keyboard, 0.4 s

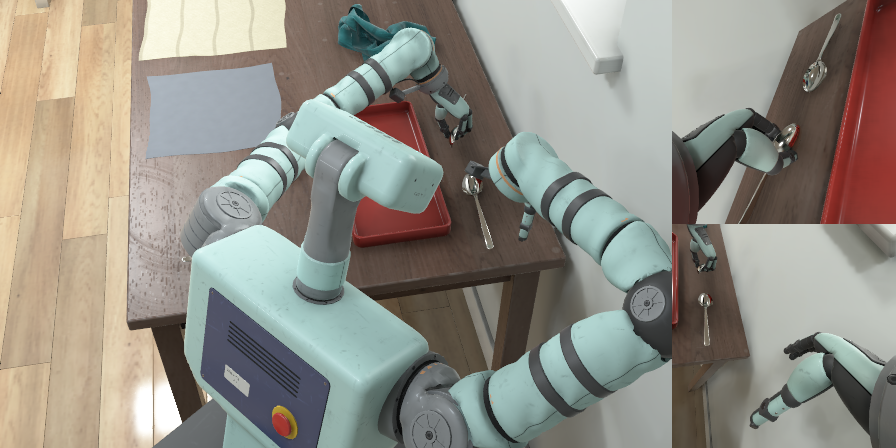R 267 963 919, 0 100 0, 70 0 72, 81, tips 13 -10 103, 18 89 104, 3 90 105. L 177 1162 1343, -3 100 7, -91 -5 41, 0, tips 14 -34 103, 17 -44 104, 3 -46 105. Base. Camera 1192, -3 72 69, 100 5 0

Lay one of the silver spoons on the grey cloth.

L> a2 r26 thumb -1 6 4 index 1 -4 2 middle 0 -3 2
